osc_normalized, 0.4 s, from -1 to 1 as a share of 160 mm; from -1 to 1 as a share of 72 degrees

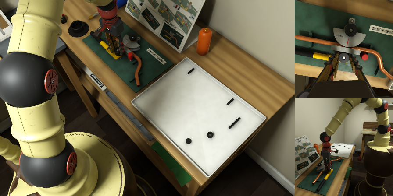R 570 312 46, -1 0 -100, 5 -100 0, 36. Camera 68 -328 943, 36 35 -86, 61 -79 -7

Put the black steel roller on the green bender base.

[0.003, 0.002, -0.012, 0.000, 0.000, 0.000, 0.22]
